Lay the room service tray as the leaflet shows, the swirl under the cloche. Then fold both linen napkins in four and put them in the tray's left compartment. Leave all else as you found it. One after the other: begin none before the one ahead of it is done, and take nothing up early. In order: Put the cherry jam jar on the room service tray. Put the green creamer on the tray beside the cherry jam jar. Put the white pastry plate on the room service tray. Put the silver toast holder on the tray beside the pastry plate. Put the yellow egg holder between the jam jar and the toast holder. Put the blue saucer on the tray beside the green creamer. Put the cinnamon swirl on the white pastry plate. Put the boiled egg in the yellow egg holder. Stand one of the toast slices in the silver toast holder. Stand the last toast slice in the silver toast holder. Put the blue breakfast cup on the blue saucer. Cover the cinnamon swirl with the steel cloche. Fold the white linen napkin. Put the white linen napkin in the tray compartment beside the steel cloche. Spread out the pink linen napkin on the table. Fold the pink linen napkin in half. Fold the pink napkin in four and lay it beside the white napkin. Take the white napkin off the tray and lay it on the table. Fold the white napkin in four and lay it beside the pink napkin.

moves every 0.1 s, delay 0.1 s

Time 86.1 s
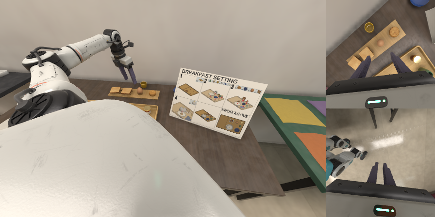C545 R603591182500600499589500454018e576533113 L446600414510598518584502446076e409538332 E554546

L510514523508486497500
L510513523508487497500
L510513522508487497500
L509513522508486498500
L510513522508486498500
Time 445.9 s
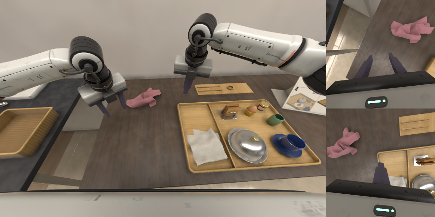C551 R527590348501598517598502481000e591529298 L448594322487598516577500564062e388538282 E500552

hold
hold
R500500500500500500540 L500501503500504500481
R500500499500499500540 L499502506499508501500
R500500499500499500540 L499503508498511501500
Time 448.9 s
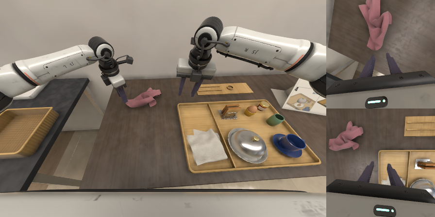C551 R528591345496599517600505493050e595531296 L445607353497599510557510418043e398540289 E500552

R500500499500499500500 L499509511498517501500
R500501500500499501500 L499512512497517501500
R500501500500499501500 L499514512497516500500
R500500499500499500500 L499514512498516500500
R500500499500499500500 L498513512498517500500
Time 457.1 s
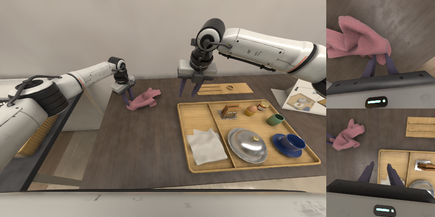C551 R528592344494598517600506498050e596531296 L446633367500600501446500416033e420551298 E500552

hold
hold
L500504499500500500490
L500504499500500500490
L499505499500500500493
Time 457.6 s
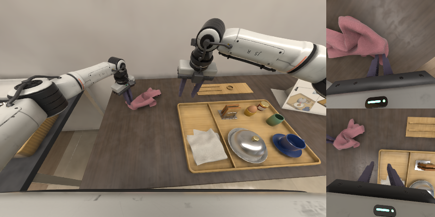C551 R528592344494598517600506498050e596531296 L446633367500600501446500416014e420551298 E500552

L499505499499500500493
L499504499499500500493
hold
hold
L499505499
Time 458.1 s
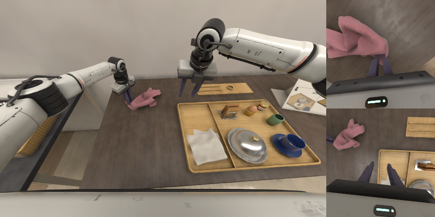C551 R528592344494598517600506498050e596531296 L446633367500600500446500416014e420551298 E500552

hold
L500505499500500500495
hold
hold
L500504499
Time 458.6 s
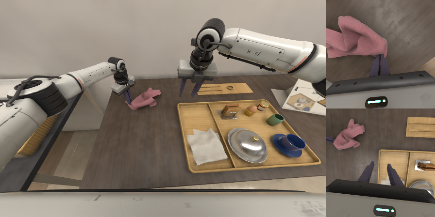C551 R528592344494598517600506498050e596531296 L446633367500600501446500416000e420551298 E500552

hold
hold
L500505499
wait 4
L498504499
L496503498
L492503497
L488503495
L486503494
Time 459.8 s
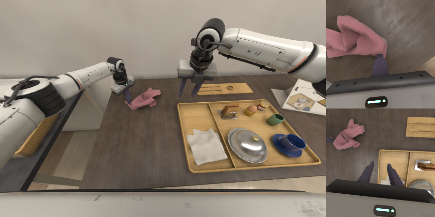C551 R528592344494598517600506498050e596531296 L444633367500600501446501416000e417551297 E500552

L486503494
L486503495
L486504495
L488504495
L490504496
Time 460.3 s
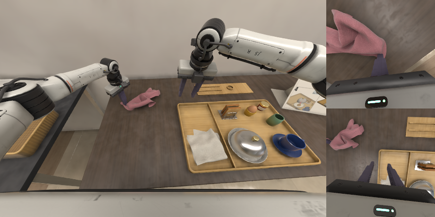C551 R528592344494598517600506498050e596531296 L437633364500600501446501416000e411550295 E500552

L493504497
L495504498
hold
hold
hold
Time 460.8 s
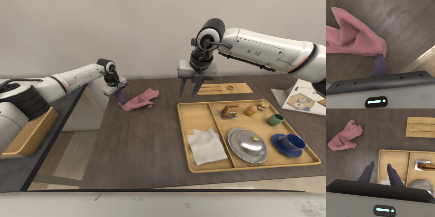C551 R528592344494598517600506498050e596531296 L435633364500600501446501416000e409550294 E500552

L499498499
L498495497
L497489495
L497484493
L498483493
L498486494
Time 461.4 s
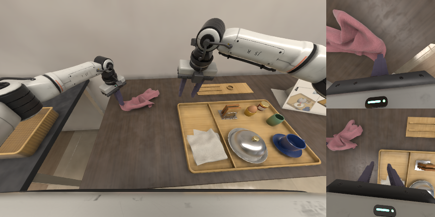C551 R528592344494598517600506498050e596531296 L434628361500600501446500416000e404547292 E500552

L499493496
L500498498
hold
hold
L500500500500500500540
L500500500500500500540
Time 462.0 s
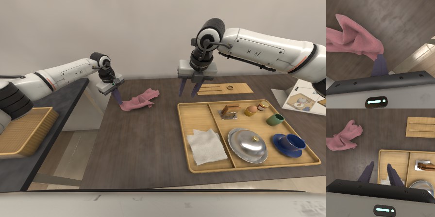C551 R528592344494598517600506498050e596531296 L434625359500600500446500416000e403547291 E500552

L500500500500500500540
L500500500500500500540
L500501500500500500540
L500501500500500500524
L500500500
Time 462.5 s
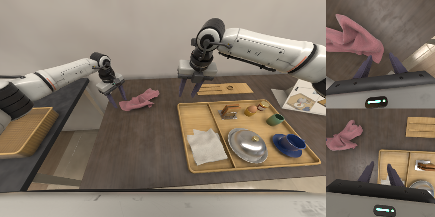C551 R528592344494598517600506498050e596531296 L434625359500600500446500416068e403547291 E500552

hold
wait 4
L500501502500503500495
L501501503500507500500
L502501504500510500500
L502501504500511500500
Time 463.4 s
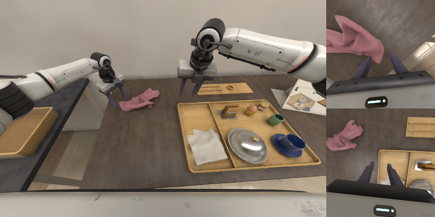C551 R528592344494598517600506498050e596531296 L434625361500600500438500421068e404547292 E500552

L502501505500512500500
L502501506500514500500
L502501506500514500500
L502501505500514500500
L502501505500514500500
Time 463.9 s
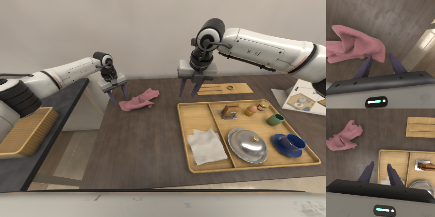C551 R528592344494598517600506498050e596531296 L435626363500600500422500437063e408547294 E500552

L501501506500513500500
L502501506500513500500
L502501506500514501500
L502501506501514501500
L502501505501513500500
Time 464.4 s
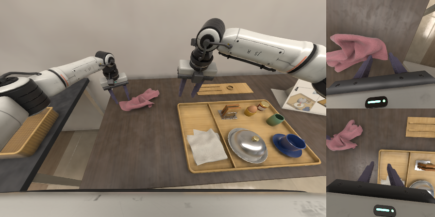C551 R528592344494598517600506498050e596531296 L436626366500600500408500460063e413547296 E500552

L501502505500512500500
L502502504500511500500
L502504504500509500500
L501507503500507500500
L500511502500504500500
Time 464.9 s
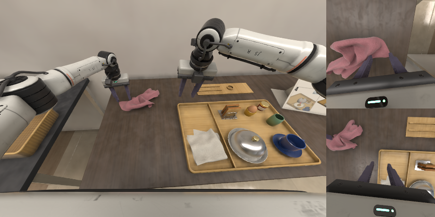C551 R528592344494598517600506498050e596531296 L437628369500600500402500480063e417548297 E500552

L500513501
L500508501
L500502500
hold
hold
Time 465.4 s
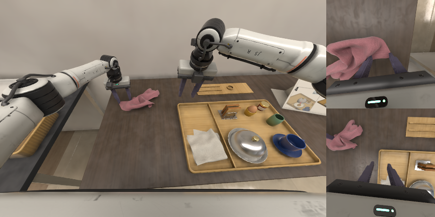C551 R528592344494598517600506498050e596531296 L437632369500600500402500482063e418549297 E500552

hold
L500501500
L500503500
L500506500
L500508500
L500508500
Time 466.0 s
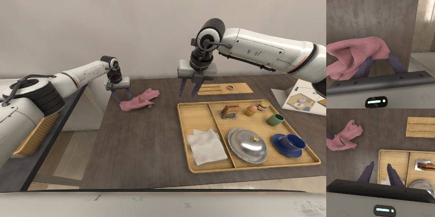C551 R528592344494598517600506498050e596531296 L437633369500600500402500482063e419550298 E500552

hold
L500507500
L500506500
hold
L500505500
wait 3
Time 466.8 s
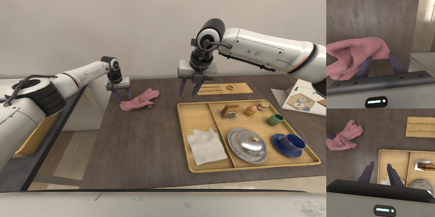C551 R528592344494598517600506498050e596532296 L437633369500600500402500482063e419550298 E500552

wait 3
L500504500500500500490
L500505500500500500490
L500505500500500500490
hold
hold
L499505500500500500490
L499505500500500500490
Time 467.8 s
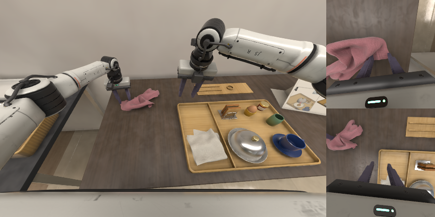C551 R528592344494598517600506498050e596531296 L437633369500600500402500482053e419550298 E500552

L499505499500500500490
L500505499500500500490
L500505499499500500490
L500505499499500500490
L499505499500500500490
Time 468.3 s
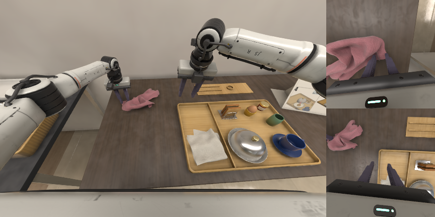C551 R528592344494598517600506498050e596531296 L437633369500600500402500482031e420550298 E500552

L499505499500500500490
L499505499500500501490
L499505499500500501490
L499505499499500500493
L499506499499500500494
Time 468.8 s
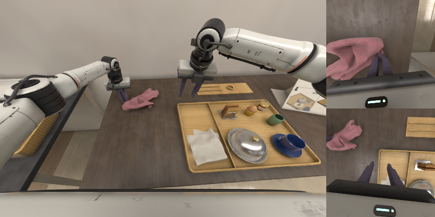C551 R528592344494598517600506498050e596531296 L437633369500600500402500482006e420550298 E500552

hold
L499505499
hold
L499506499
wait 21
L499507499
hold
L499506499
hold
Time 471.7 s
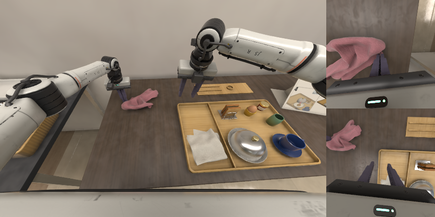C551 R528592344494598517600506498050e596531296 L437633370500600500402500482003e420550298 E500552

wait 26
L499501500
L499499499
L499494497
L498487495500499500500
L497484492500497500500
L497485490500497500500
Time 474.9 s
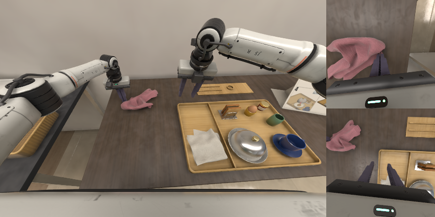C551 R528592344494598517600506498050e596531296 L437629368500600500402500481003e414548296 E500552

L498491493500498500500
hold
L500500500
hold
hold
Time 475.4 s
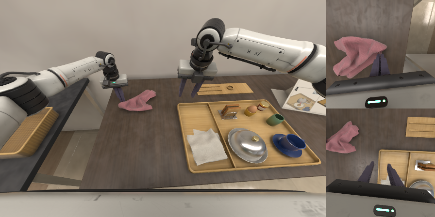C551 R528592344494598516600506498050e596531296 L436626365500600500402500478003e411547295 E500552

hold
L499498495500497500500
L498495489500494500500
L496492485500492500500
L497491482500491499500
L497491480500490499500
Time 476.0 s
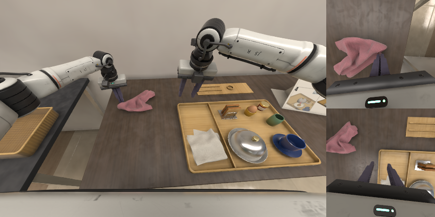C551 R528592344494598516600506498050e596531296 L435623360499600501405500469003e403545292 E500552

L496490478499489500500
L495489477499488500500
L496490478499488499500
L496490478499488499500
L496490477499488500500
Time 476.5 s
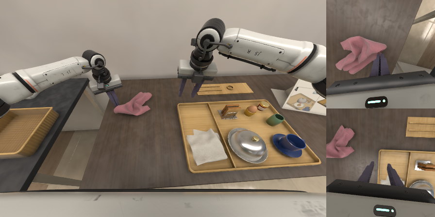C551 R528592344494598516600506498050e596531296 L433618348500600500414500449003e391543284 E500552

L497491477499488500500
L499492477499488500500
L501494476499489500500
L503497475498489500500
L505499474498488500500
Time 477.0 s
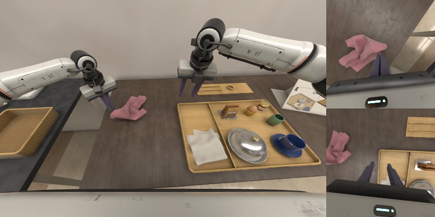C551 R528592344494598516600506498050e596531296 L432613335500600500427500431003e384542277 E500552

L506500473498488500500
L506500473498488500500
L506500473498488500500
L506501473498489500500
L506501473497489500500
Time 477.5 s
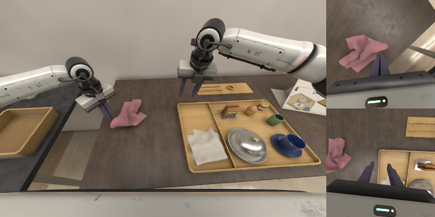C551 R528592344494598516600506498050e596531296 L436613321500600497445498417003e379542272 E500552

L506500474497488500500
L507499474498488500500
L507500473498489500500
L506500473498489501500
L506500474498488501500
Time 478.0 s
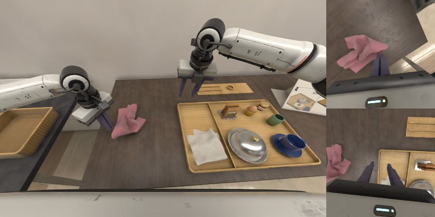C551 R528592344494598516600506498050e596531296 L439613306501600494465494407003e377542268 E500552

L506500475498489500500e496498494
L506500477498490500500e496497495
L506500479498491500500
L505500482498492500500
L504500485499493500500
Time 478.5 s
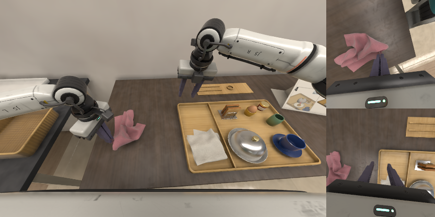C551 R528592344494598516600506498050e596531296 L443613293501600491483491402003e375542265 E500552

L503500487499495500500
L502500490499496500500
L501500495
hold
hold
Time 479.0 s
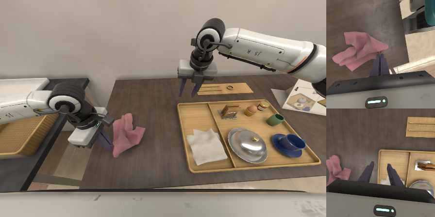C551 R528592344494598517600506498050e596531296 L444613288502599490491490401003e374542264 E500552

hold
L501494500501499499500
L502486501503499499500
L503480503505499499500
L504477503506499498500
L504475503506499497500
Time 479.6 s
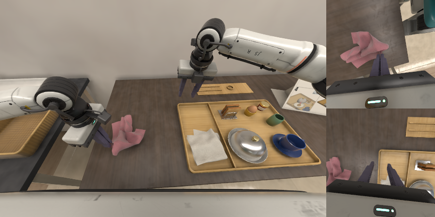C551 R528592344494598516600506498050e596531296 L445605289504600497493497400003e373539262 E500552

L503472504506499498500
L504471504506498498500
L505471504506498497500
L506472506506499497500
L506472508506499496500
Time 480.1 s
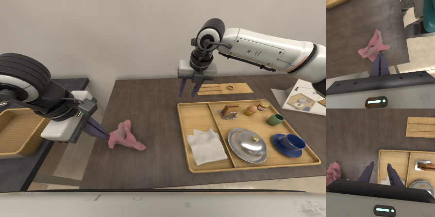C551 R528592344494598517600506498050e596531296 L448590292509599509496510401003e371534260 E500552

L507473510506499495500
Re500500499 L508474511506498495500e500489499
L509474512505498495500
L510474513505499495500
L509474513505499495500
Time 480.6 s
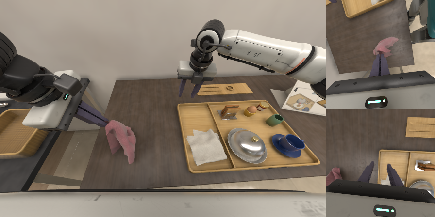C551 R528593344494598517600506498050e596532296 L452576298518596520500521402003e371530260 E500552

L509475512505499495500
L508477511505499495500
L507479510505499496500
L506482509504499496500
L505485508503499497500
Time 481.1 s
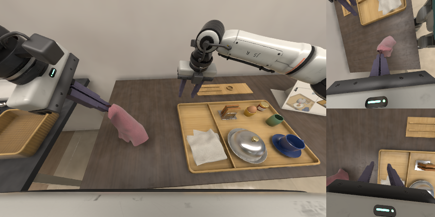C551 R528593344494598517600506498050e596532296 L456563304525592530504530405003e372527262 E500552

L504488506503500498500
L503491504502500498500
L502495503
hold
L500500500501500500500
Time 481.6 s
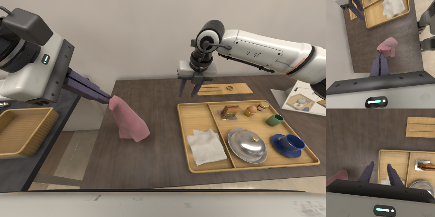C551 R528593344494598517600506498050e596532296 L458559306527591532505532405003e373526263 E500552

hold
hold
hold
hold
hold
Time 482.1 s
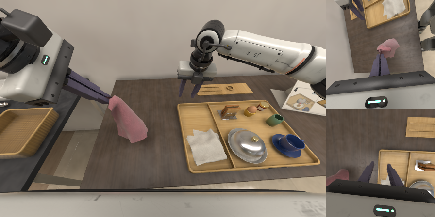C551 R528593344494598517600506498050e596532296 L457559306527591533505533406003e373526262 E500552

hold
hold
hold
hold
hold
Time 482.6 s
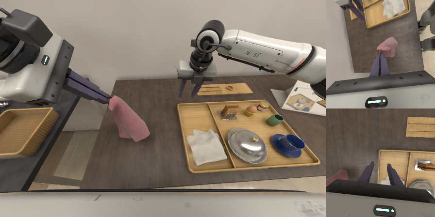C551 R528593344494598517600506498050e596532296 L457559306527591533505532406003e373526262 E500552

hold
hold
hold
hold
hold
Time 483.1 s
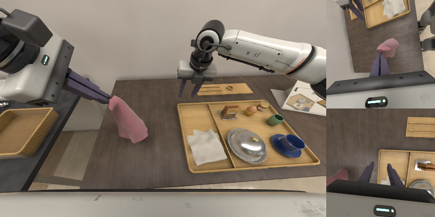C551 R528593344494598517600506498050e596532296 L457559306527591533505532406003e373526262 E500552

hold
hold
hold
hold
hold
